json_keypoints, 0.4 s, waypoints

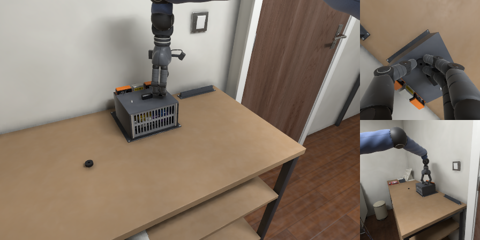R 952 -116 945, -4 4 -100, -78 63 5, 14, tips 0 -20 176, 15 17 178, -15 18 177. Base. Camera 187 274 1388, 70 -44 -56, -51 -86 4
{"arm": {"points": [956.5, -120.7, 1064.7, 965.3, -126.9, 944.0, 938.5, -105.4, 945.8], "thumb": [0.0, -19.6, 176.2], "index": [15.2, 16.9, 177.6], "middle": [-15.2, 17.7, 177.2]}, "base": [0.0, 0.0, 0.000]}

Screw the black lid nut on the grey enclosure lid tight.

{"arm": {"points": [950.7, -124.4, 1064.8, 951.0, -126.9, 944.5, 948.9, -107.1, 945.7], "thumb": [0.0, -7.9, 172.1], "index": [15.2, 9.5, 174.7], "middle": [-15.2, 11.3, 175.1]}, "base": [-0.1, 0.0, -0.001]}
